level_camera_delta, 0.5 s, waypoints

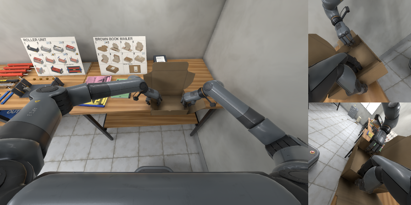R 221 607 414, 0 100 6, -99 -1 15, 0, tips 17 37 122, 24 49 123, 6 52 123, -13 54 122. L -4 612 436, 0 100 0, -100 0 -5, 45, tips 17 -16 124, 26 -77 125, 6 -78 125, -15 -77 121. Base. Head 0 54. Camera 647, 0 81 59, 100 0 0

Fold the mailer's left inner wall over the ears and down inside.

R499500499500500500500t500499500i500501500m500501500r500501500 L500501500500500500495t500495500i500501500m500500500r500505500 B500500500
